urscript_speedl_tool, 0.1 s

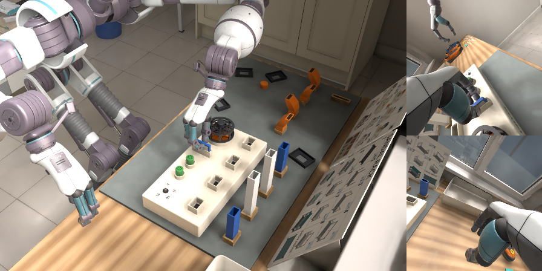R -279 841 665, -1 100 0, 67 0 -75, 45, tips 22 26 153, 30 90 155, 6 91 155. L 7 954 1009, 14 98 -13, 59 3 81, 12, tips 22 -42 153, 34 -75 154, 10 -74 154. Base. Camera 1077, 1 68 73, 100 -1 0

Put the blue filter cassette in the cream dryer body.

speedl(in_tool([0.000, 0.000, 0.000, 0.00, 0.00, 0.00]), a=5) # right
rq_move(159) # right
set_thumb([0.000, 0.000, 0.000]) # right
set_index([0.000, 0.000, 0.000]) # right
set_middle([0.000, 0.000, 0.000]) # right
speedl(in_tool([-0.005, 0.002, -0.076, 0.00, 0.00, 0.00]), a=5) # left
rq_move(183) # left
set_thumb([-0.011, 0.026, 0.002]) # left
set_index([0.000, -0.030, 0.000]) # left
set_middle([0.000, -0.034, 0.006]) # left
set_base([0.000, 0.000, 0.00])
